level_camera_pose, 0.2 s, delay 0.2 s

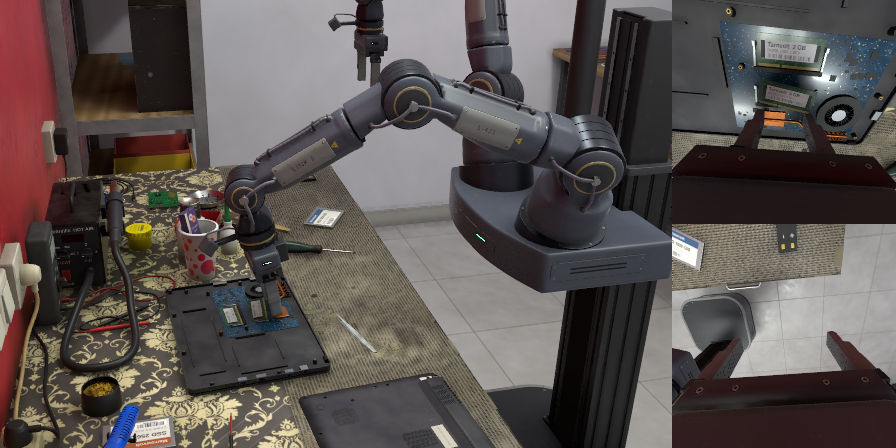R 84 491 1977, 0 100 0, -23 0 97, 110. L -110 715 1263, 17 98 5, -30 0 95, 50. Base. Camera 747, 0 41 91, 100 -1 0
R521623744500600500477500597110 L473679566517598505470500595050 B500500500

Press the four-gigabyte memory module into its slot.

L471679565
